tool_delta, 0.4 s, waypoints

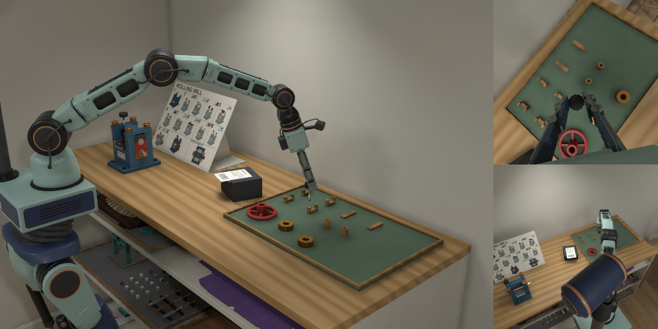R 189 684 1628, 33 94 1, 5 0 -100, 32. Base. Camera 830, 0 36 93, 100 1 0

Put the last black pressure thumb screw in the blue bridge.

R403404442508495476491 B500500500
